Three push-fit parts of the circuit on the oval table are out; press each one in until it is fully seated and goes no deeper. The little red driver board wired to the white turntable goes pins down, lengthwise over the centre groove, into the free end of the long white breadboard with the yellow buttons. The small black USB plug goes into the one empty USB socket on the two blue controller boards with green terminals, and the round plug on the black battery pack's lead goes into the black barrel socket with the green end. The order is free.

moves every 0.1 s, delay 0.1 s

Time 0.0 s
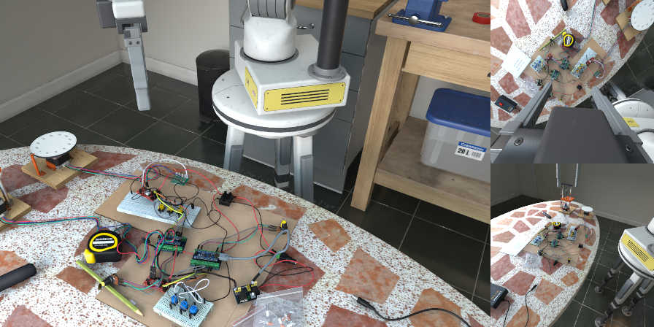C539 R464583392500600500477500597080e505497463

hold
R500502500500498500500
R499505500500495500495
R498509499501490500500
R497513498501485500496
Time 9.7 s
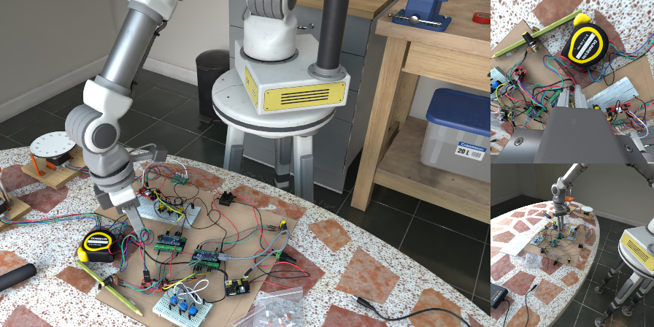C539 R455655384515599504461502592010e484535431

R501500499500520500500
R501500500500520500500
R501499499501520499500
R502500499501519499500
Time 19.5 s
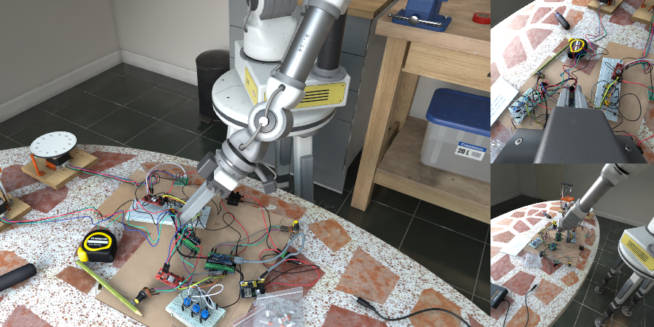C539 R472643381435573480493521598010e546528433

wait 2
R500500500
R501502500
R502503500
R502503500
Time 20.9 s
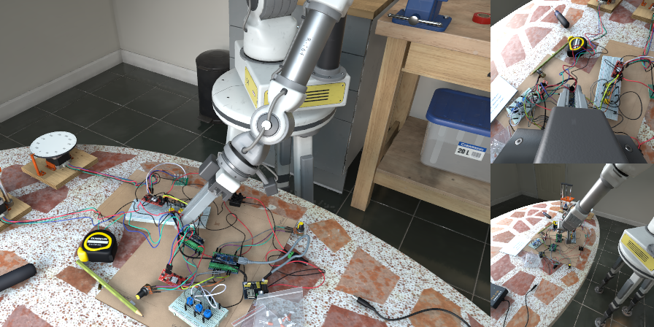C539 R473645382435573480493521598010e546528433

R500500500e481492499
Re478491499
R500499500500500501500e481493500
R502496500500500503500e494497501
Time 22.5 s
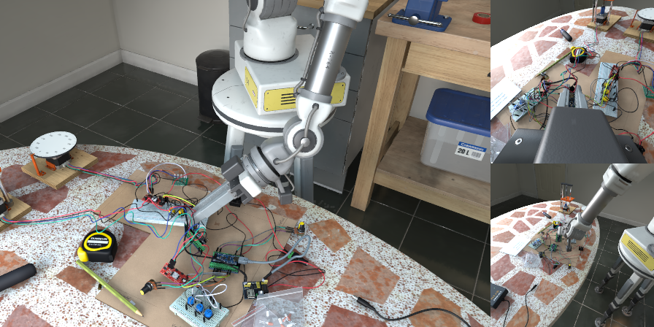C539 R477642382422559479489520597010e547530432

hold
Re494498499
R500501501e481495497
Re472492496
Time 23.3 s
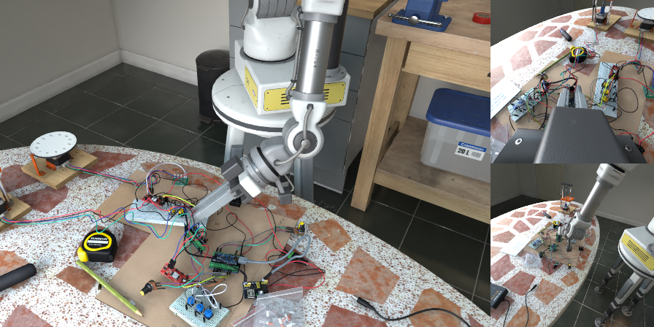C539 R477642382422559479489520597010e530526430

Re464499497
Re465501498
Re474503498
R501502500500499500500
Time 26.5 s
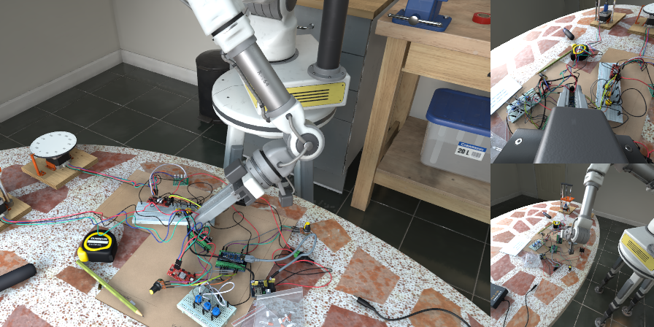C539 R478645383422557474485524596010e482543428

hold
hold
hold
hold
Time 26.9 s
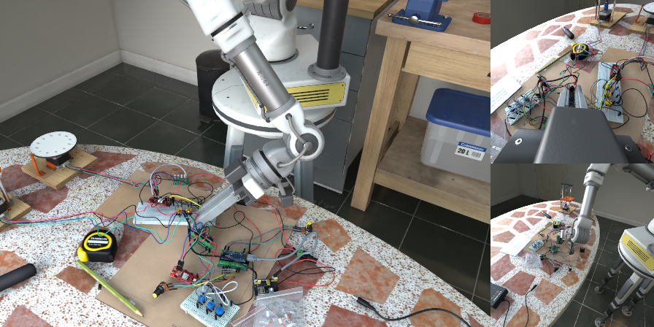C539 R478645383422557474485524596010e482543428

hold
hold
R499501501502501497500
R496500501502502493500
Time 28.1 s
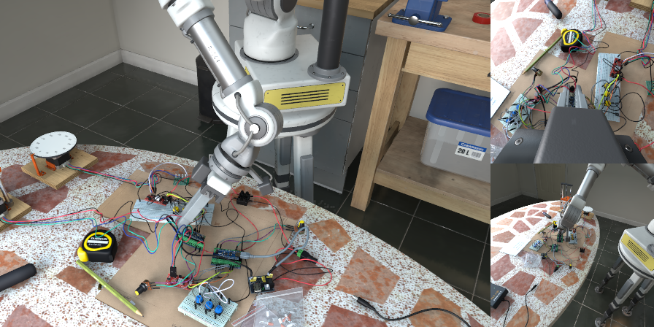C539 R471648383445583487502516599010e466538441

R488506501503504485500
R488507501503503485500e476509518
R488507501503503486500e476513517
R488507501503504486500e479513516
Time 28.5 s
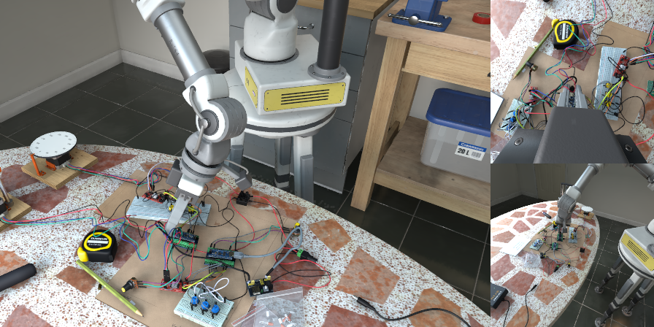C539 R467650383461592493509511599010e459540446

R488506501503504487500e483513513
R489506501503503488500
R489505501502502490500
R490505501502502492500
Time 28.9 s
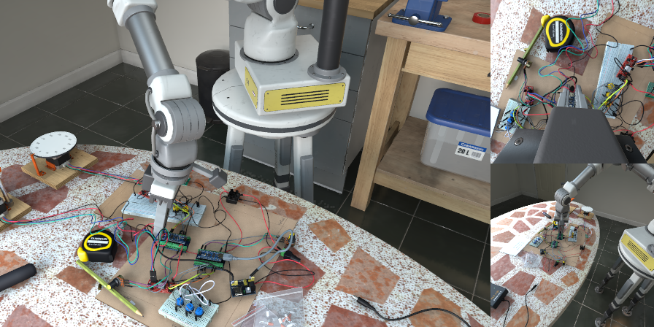C539 R462653384480598499515504599010e450546453

R491503501501502495500
R492502501501501497500
R492501500
R493501500
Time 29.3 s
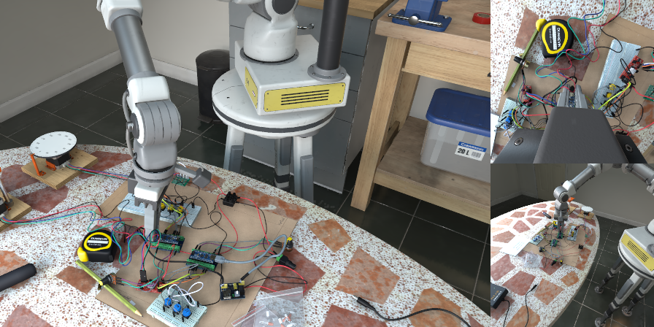C539 R459654384485599500517502599010e448548455

R495501501
R498501501
hold
hold
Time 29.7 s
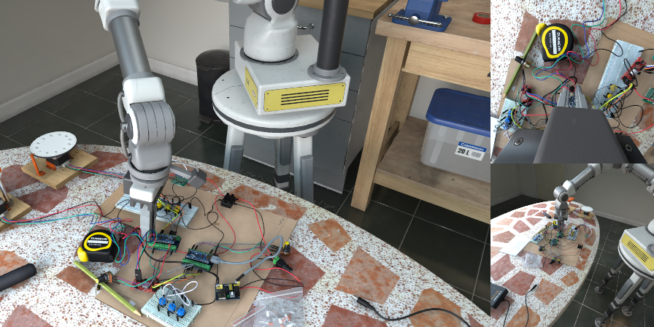C539 R457654384485599500517502599010e447549455

R502500499
R504500499
R505500498
R506500499
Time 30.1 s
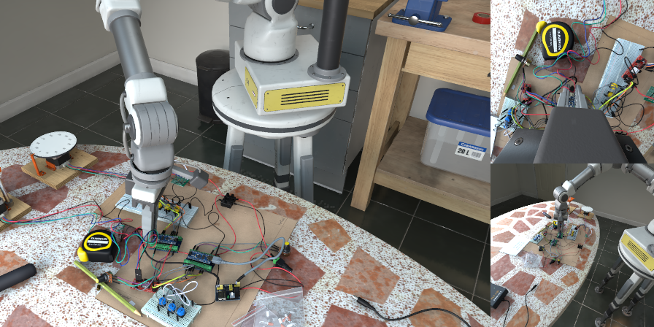C539 R458654384485599501517502599010e447549455

R506500498
R506500499
R504500499
hold
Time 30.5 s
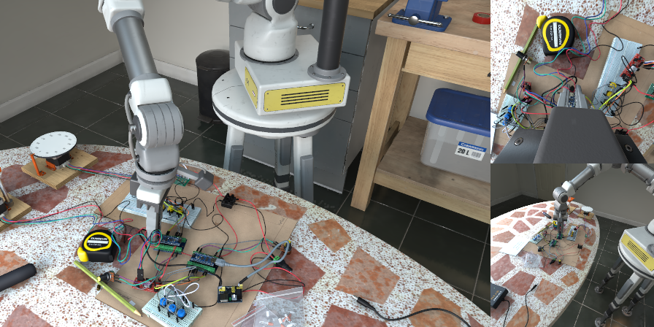C539 R460654383484599501517502599010e448549454

hold
hold
R500501500500500500510
R500501500500500500508
hold
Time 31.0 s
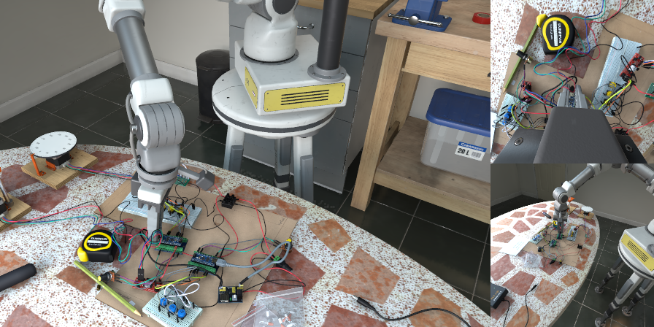C539 R461655383484599501517502599018e449549453

hold
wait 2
R501490500
R501480499e500491505
R501466499e501483509
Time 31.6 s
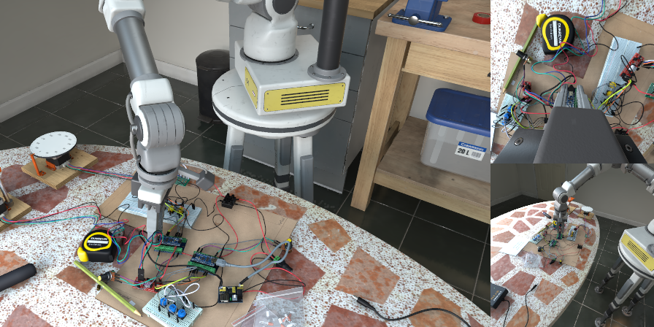C539 R461654383485599501517502599018e449548454

R501458502500501500511e502478513
R496457512500505498500
R490466524499510496518
R483482535499514494500
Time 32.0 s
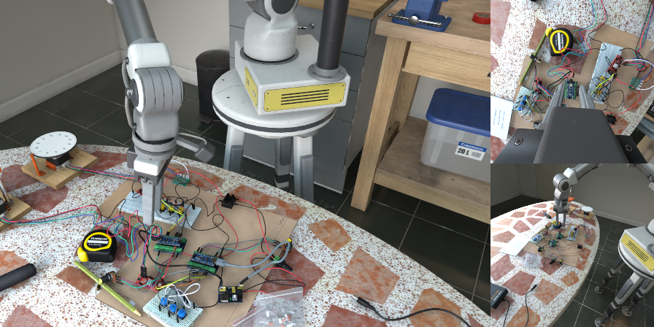C539 R461638385485599500519502598029e449540459

R482495539499516493511e485491541
R481502540499516493500e485495542
R482502538499516493505e488495541
R485501531499513495500e492496533
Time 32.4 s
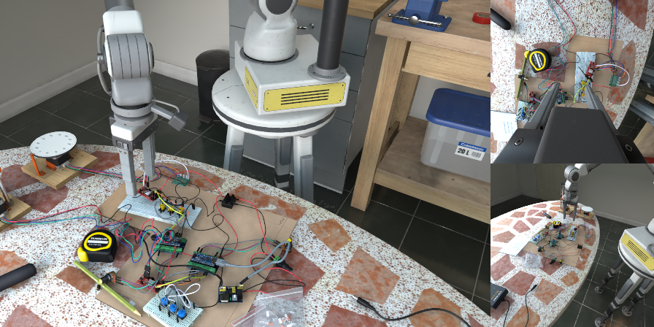C539 R454634400494600501539502592051e444534475

R489501522499509496500e494499524
R495501512500505498500
hold
R500500500
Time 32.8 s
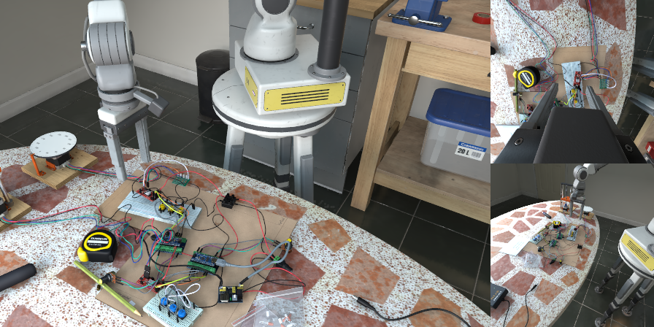C539 R449634409500600500552500586056e441533486

hold
hold
R501503501500503500500
R502505502499506500494
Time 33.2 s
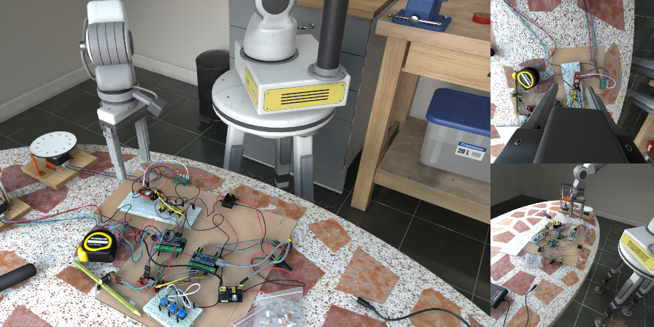C539 R449634409500600500553500585056e441533486

R503509503499511500500
R504512504499515500494
R505516504499517501500e501500496
R505520504499516503493e502500493
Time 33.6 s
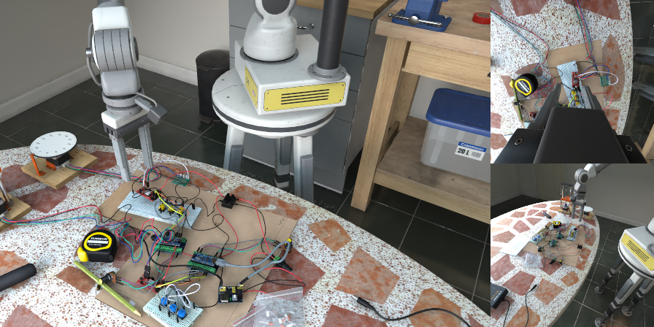C539 R450639411500600499568501573044e442532485

R504528503499511507500e504501484
R503533502499504510497
R503526500500494508500
R503515499501488504500
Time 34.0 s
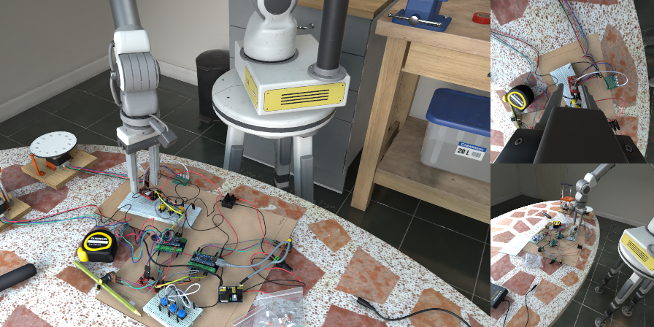C539 R452650412490599498574509567034e443533479

R501507499501487501500
R501504499501489500500
R501502499501492500500
R501501499500494500497
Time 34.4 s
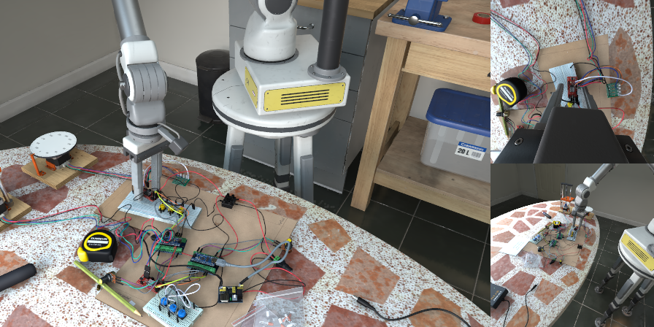C539 R452653411488599498561509579034e443534476

R501501499500495500500
R500501500500496500500
R500502499500497500500
R500502499500497500500
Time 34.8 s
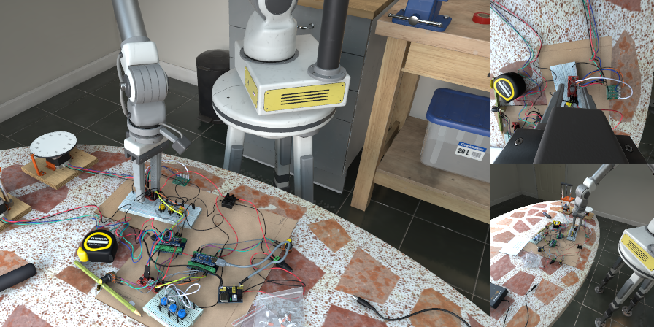C539 R452653411488599497556509582031e443535476

hold
hold
hold
R500500501500500500484
hold
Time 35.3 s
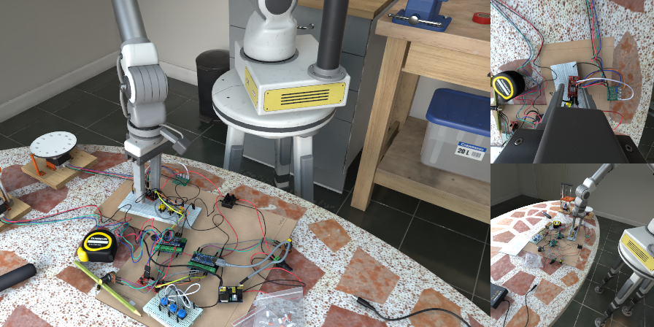C539 R453654411488599497555509583031e443535476

hold
hold
R501500500500500500492
hold
R501500500500500500490
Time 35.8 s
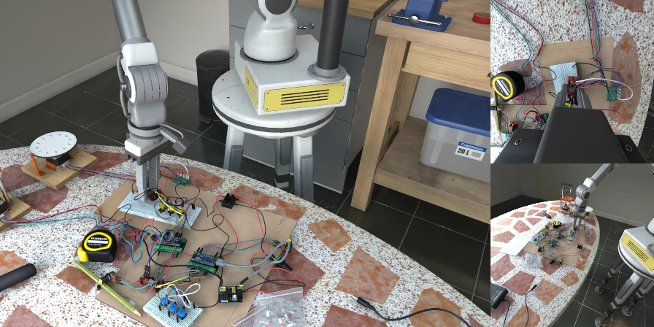C539 R453654411488599497555509583019e443535476

hold
hold
hold
R498502499504500497500e495510499
R497503498508501494500
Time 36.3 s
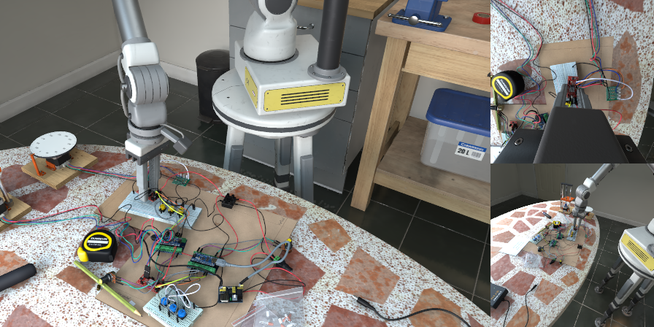C539 R453654411489599499555507584019e443536476

R496504497511501491500
R497504498512501490500
R498505499511501490500
R500505499509501492500
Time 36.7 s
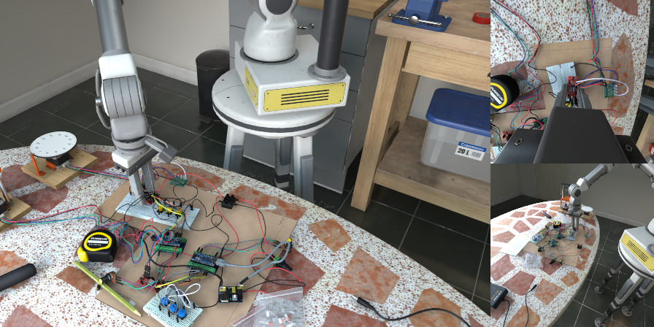C539 R451655410501599512555489582019e440543473

R500506499507500495500
R499508499504498498500
R498508500501494500500
R497509500499489502500e499504499
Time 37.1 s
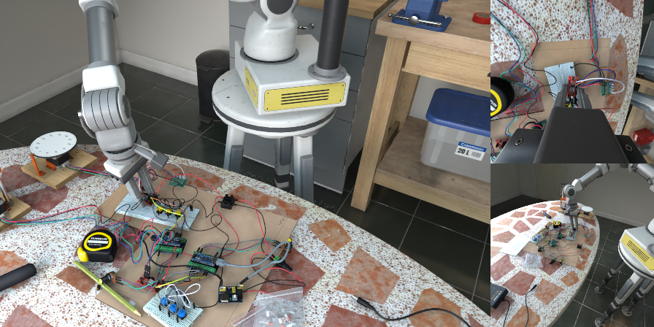C539 R452655410508597521553478582019e439549469

R496509501498485502500e498504501
R495509502498483502500e498503502
R494509503498482502500
R496509502498482502500
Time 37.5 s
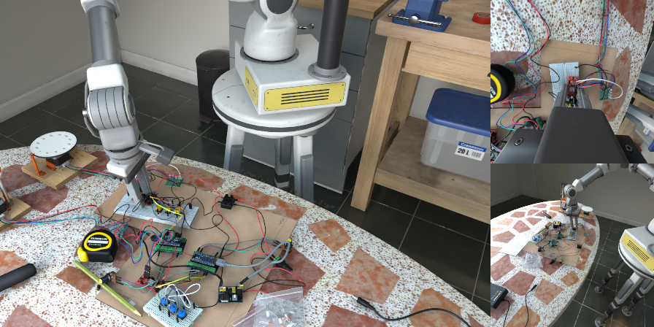C539 R450656410503598519535481592019e439549470

R497509502499488502500
hold
hold
hold
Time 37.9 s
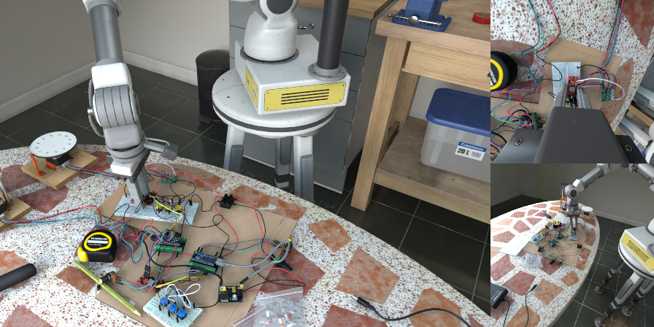C539 R450656409501599517523483596019e439548470

R498508504502499506500
R497508504502498509500
R496508503502493508500
R495508503501487503500
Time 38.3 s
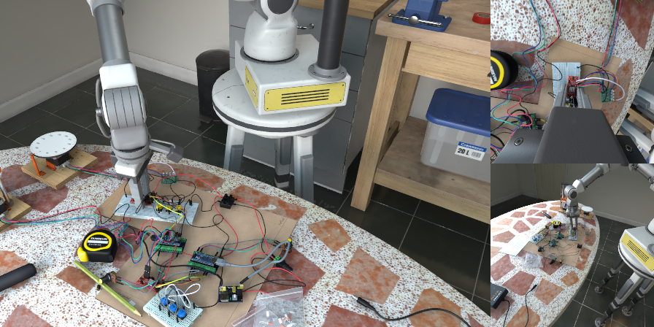C539 R450656409493598518521484597019e441546468

R494508502501483501500e498505500
R494508502502483501500e498506500
R494508502502483501500e498505500
R494508501501484501500
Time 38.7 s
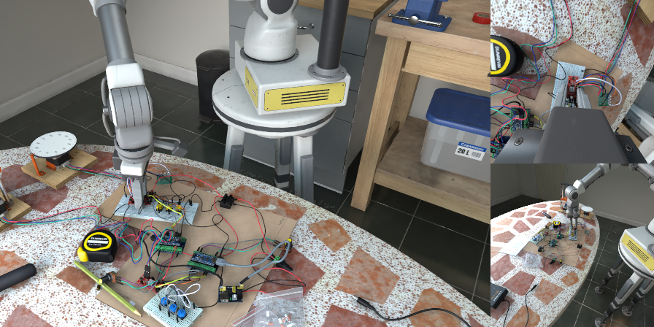C539 R449656409488598516498484599019e441546469

R495508502501489501500
R496508502
hold
hold
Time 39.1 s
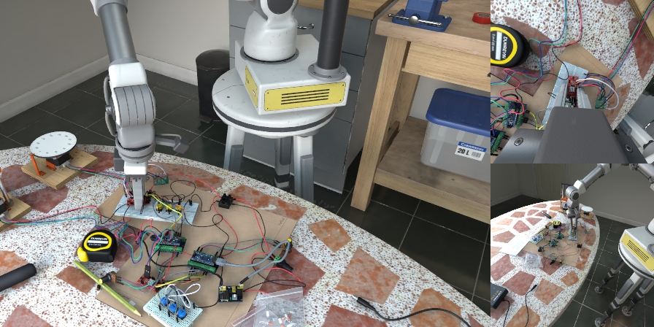C539 R448656409487598514489484598019e441546469

hold
R496508502501495501500
R495508501501490501500
R494508501501487501500
R494508501501488500500
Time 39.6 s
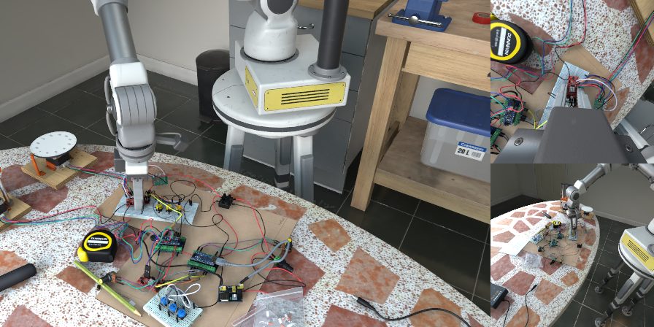C539 R448656408485598513478484596019e441546469

R495509501498492497500
R499510501494496492500
R500511502492498490500e486514525
R501511501493499489500e486517525
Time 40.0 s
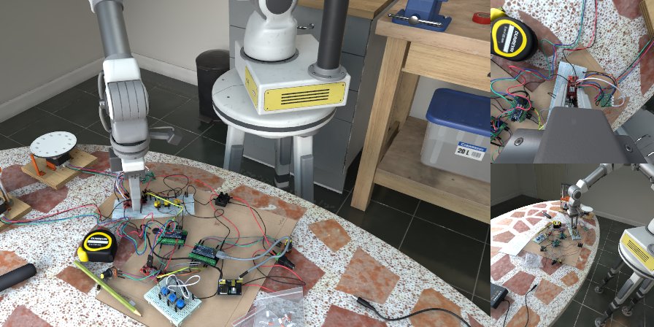C539 R447656408491599506471492595019e439546473

R501509501493499490500e488517523
R501508501493499489500
R501507500493500489500
R501507500493501490500
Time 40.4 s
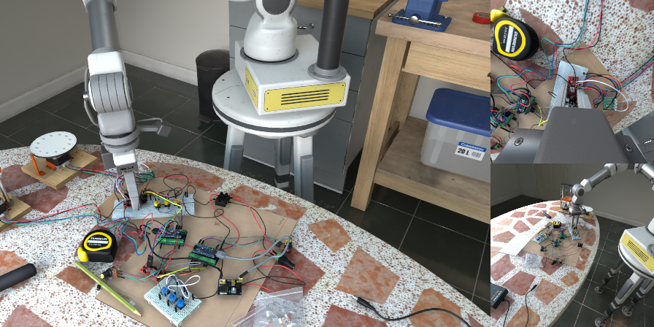C539 R447656408507600495470507595019e433552486

R501507499494508493500
R500508499497514497500
R499509499499518498500
R499509499499519499500e499501502
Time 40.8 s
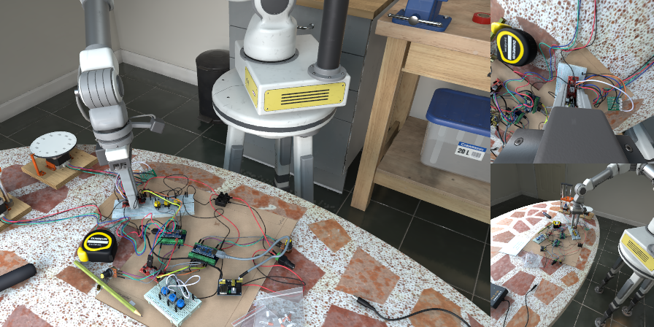C539 R446656408510599490485512598019e433552489

R498509500499520499500
R498509501499519499500
R499509502500512499500
hold
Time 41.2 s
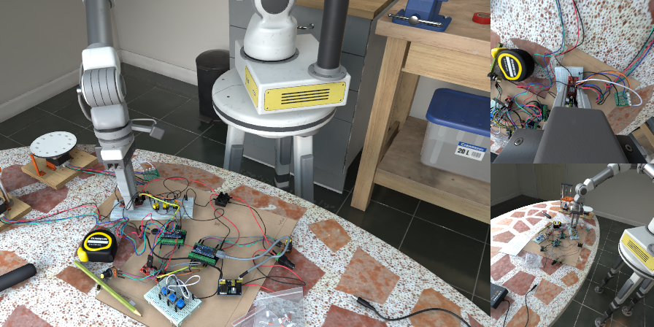C539 R445656407507599487507513599019e433550489

hold
R501509502501501500500
R501509502503501501500
R501510502505501501500
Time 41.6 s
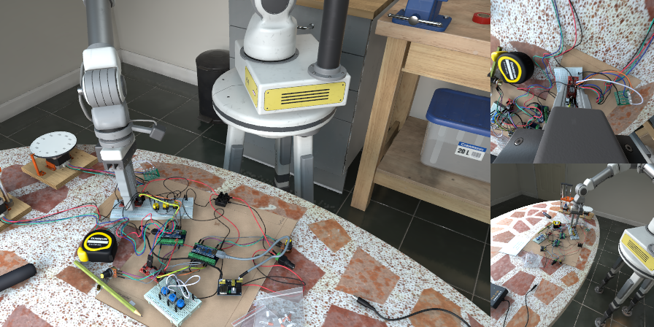C539 R445656407506599488509512599019e433550488

R501510502505500501500
R501510502504500502500
R501510502504500502500
R501510502505500501500
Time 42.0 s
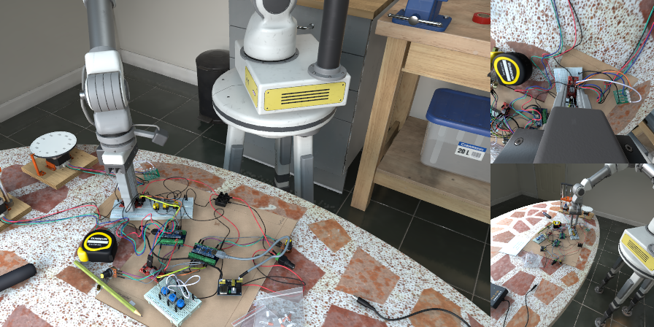C539 R445656407503600494508505600019e435548483

R501510502505500501500
R501510502504500502500
R500510502504500502500
R500510502504500502500
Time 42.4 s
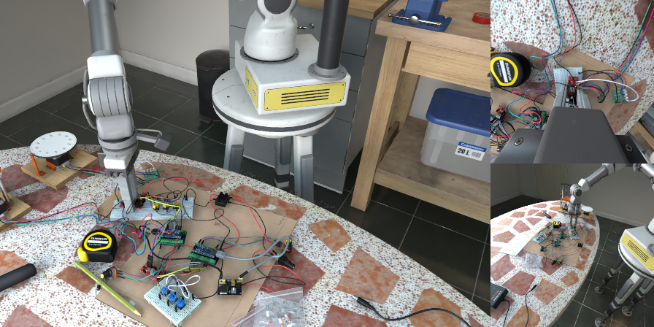C539 R445657407499600501508499600019e437547478

R500510503505500503500
R500510503505500503500
R500510503506500503500
R500511503506501503500
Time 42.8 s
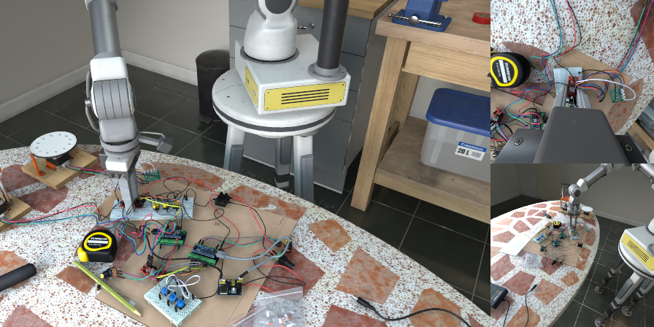C539 R445656407496600504508496600019e438547475

R500511503506501503500
R500511503506500503500e502508488
R499511503506500503500
hold
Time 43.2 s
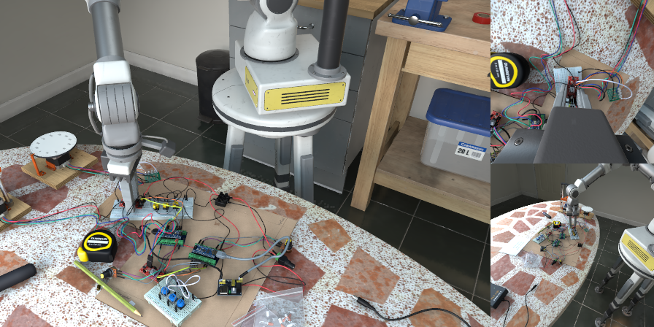C539 R445656407492599510509491599019e439546471

hold
hold
R499512503502495500500
R498512503503491500500
R497512502503488500500
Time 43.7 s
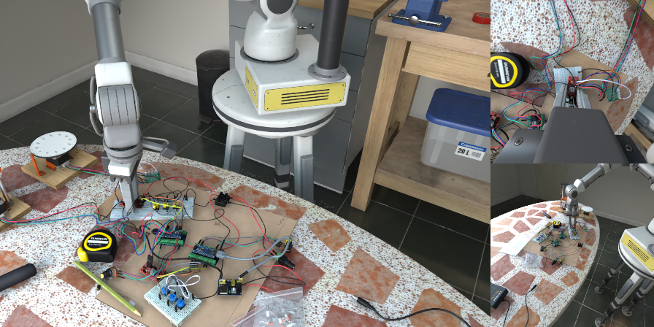C539 R445656407491599511507490599019e440547470

R497512502502487501500
R497512502502487501500
R497512502502487500500
R498512502502487500500
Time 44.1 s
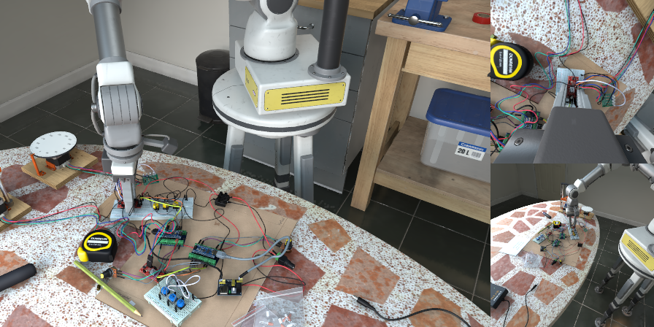C539 R444656406489599510491489599019e440546471

R498513502502487500500e497509499
R498512502502487500500e497510499
R498512502502487500500
R498512501502487500500
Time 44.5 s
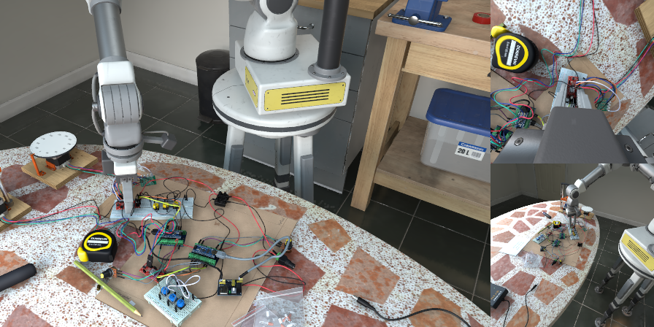C539 R443656406488599508472489595019e439547472

R498512501502487500500
hold
R499512503502496500500
hold
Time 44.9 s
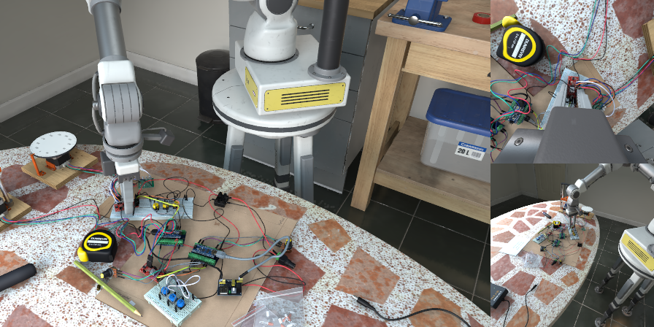C539 R443656405487599506460489591019e439547472

R500512503
hold
R500512503503499499500
R500513503504499498500
